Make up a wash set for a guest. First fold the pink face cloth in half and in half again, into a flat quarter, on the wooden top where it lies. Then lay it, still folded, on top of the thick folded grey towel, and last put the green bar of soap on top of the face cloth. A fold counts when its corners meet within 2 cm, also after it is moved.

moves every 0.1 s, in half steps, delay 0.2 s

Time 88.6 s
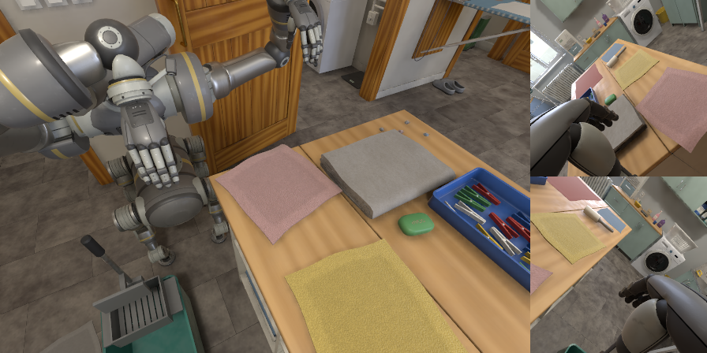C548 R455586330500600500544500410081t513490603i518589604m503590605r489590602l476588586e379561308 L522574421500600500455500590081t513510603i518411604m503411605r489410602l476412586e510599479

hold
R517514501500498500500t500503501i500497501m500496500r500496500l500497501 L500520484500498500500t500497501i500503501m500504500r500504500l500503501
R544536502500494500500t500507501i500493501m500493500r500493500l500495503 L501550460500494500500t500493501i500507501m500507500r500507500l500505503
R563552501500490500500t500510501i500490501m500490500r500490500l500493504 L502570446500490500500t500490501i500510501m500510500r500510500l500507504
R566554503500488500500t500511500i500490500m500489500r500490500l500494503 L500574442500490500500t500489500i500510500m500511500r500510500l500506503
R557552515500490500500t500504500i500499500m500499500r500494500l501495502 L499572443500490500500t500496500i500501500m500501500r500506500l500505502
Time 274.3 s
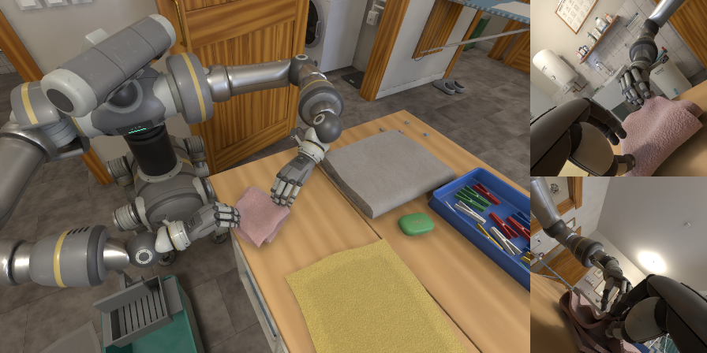C548 R481633332574556537550417525000t513530606i520544606m502543608r489539603l477540592e363610296 L510630342475592469559540570022t512478604i517443605m503443605r489443602l477441592e529599447

L497518495t500502500i500499500m500499500r500499500l500499500
L497516495501500498500t500505500i500496500m500496500r500496500l500496500
L497516498t500507500i500493500m500493500r500493500l500493500
L497518498503500500500i500494500m500494500r500494500
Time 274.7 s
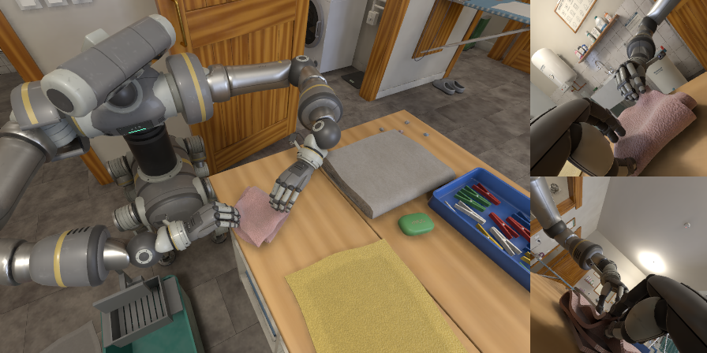C548 R481633332574556537550417525000t513530606i520544606m502543608r489539603l477540592e363610296 L509633341475592470559539570029t512481604i517440605m503440605r489439602l476438592e529600446

L497516498t501502500i500499500m500499500r500499500l501500500
L500510500499500502500t501501500i500501500m500501500r500501500l500501500
L502504504495500503500t501498500i500502500m500502500r500502500
L503502505492498507500t501496500r500504500l500503500
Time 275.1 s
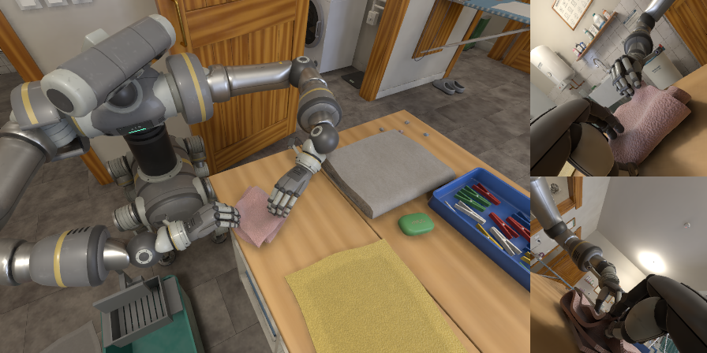C548 R481633332574556537550417525000t513530606i520544606m502543608r489539603l477540592e363610296 L509636341475592470559539571038t512486604i517436605m503436605r489435602l477434592e529600446

L503500502491500508500t501492500i500503500r500505500l500505500
L505500504489500507500t501488498i500506499m500503499r500505500l500505500
L505502504488500509500t501489498i500506499m500503499r500504500l500504500
L505500507489500511500t500491498i500506499m500504499r500504500l500504500
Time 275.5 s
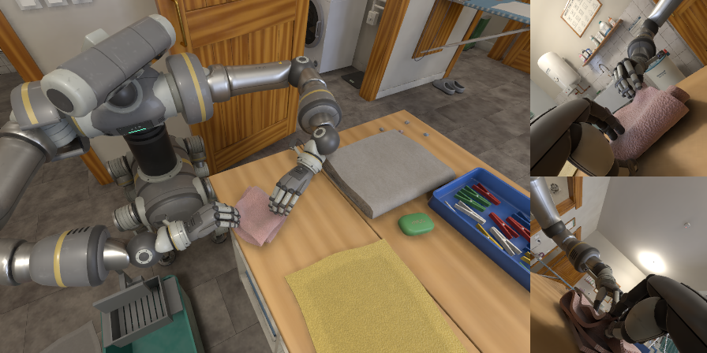C548 R481633332574556537550417525000t513530606i520544606m502543608r489539603l477540592e363610296 L509636342470589464557547568029t513479604i517439605m503437605r489439602l477438592e528601448

L503500505489500511500t500494499m500504500r500504500
L502502504488500509500i500504499l500503500
L503500502489500507500t500494499i500504500m500503500r500504500
L504500501492500507500m500503500l500502500
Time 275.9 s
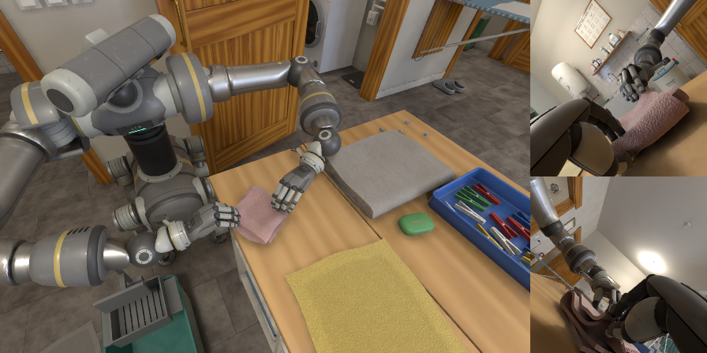C548 R481633332574556537550417525000t513530606i520544606m502543608r489539603l477540592e363610296 L510636342464582456553557563019t514474603i517443604m503441605r489442603l477442592e528601450

L502500501496500505500t499497499r500504499l500502500
Lt499499500i500502500r501504499l500503500
L500498500499500502500t499500500r501505499
Lt499500500i500501500
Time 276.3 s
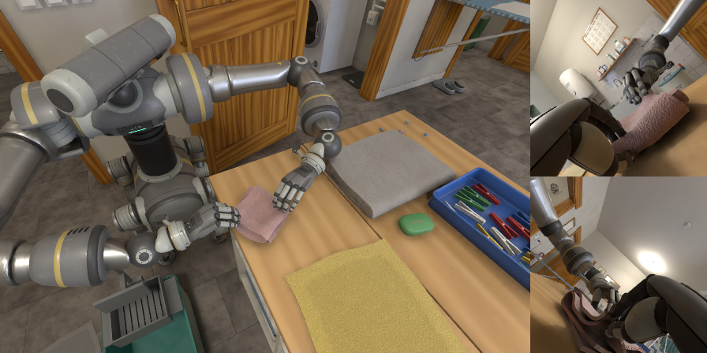C548 R481633332574556537550417525000t513530606i520544606m502543608r489539603l477540592e363610296 L510636343461579453551561561018t514473603i517444605m503443605r489444603l476444592e528602450

Lt499500500
L500502500t499500500i500499500
hold
L500502503502500497500t499500500
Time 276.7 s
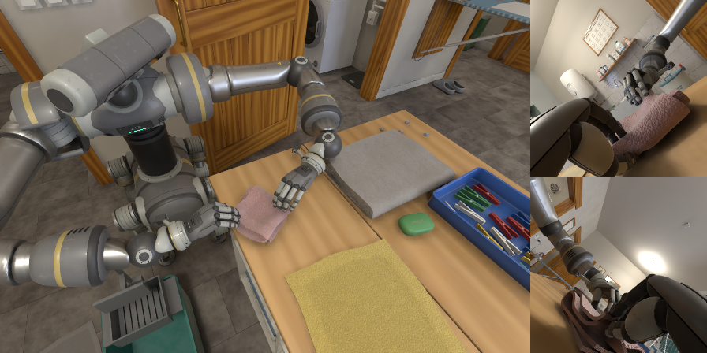C548 R481633332574556537550417525000t513530606i520544606m502543608r489539603l477540592e363610296 L510636343461579453551561561020t514476604i517444605m503444605r490447602l476446592e528602450

L502500507514500488500t499501500i500499500m500499500r500499500l500498500
L504498508521500483500t499504500i500498500m500498500r500495500l500494500
L503498505517498485500t499507500i500495500m500495500r500491500l500492500
L503496502510498490500t500504500i500498500m500498500r500495500
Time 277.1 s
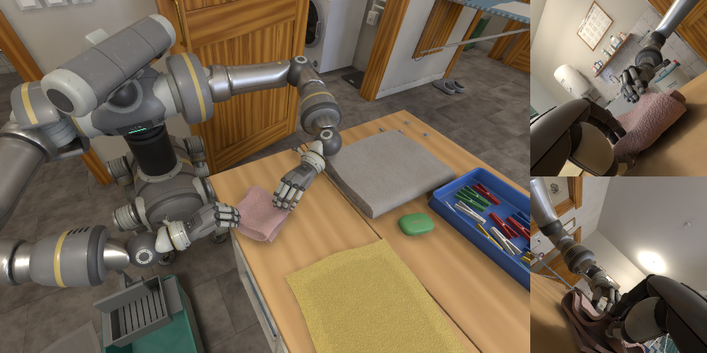C548 R481633332574556537550417525000t513530606i520544606m502543608r489539603l477540592e363610296 L511636344467586460555552566023t513477604i517442605m503442605r490445602l476444592e527601451

L503490502507500495500t500504500i500497500m500496500r500495500l501494500
L502482501505500497500r500498500l501497500
L500476497505500497500m500499500
L495470493507500495500t500500501r500502500l500502500
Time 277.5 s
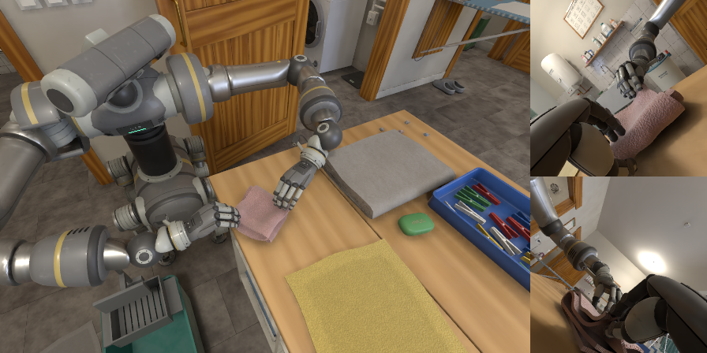C548 R481633332574556537550417525000t513530606i520544606m502543608r489539603l477540592e363610296 L512634345472589465557545569032t513483604i518438605m503437605r490438602l477436592e527601451

L490468490t500495500i500503500r500506500l500505500
L483468486502500494500t500499500i500501500r500501500l500498500
L470474487500498484500t500497500i500503500m500503500r500503500l500500499
L457484489496496479500t500496500i500505500m500507500r500504500l500503499
